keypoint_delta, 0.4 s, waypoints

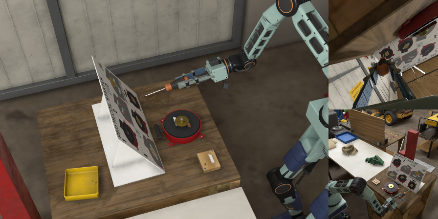R 23 1356 1363, -95 18 -25, 20 -27 -94, 32. Base. Camera 1434, -3 75 67, 100 4 0

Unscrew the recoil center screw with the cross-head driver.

R505393460539580487509557518 B500500500
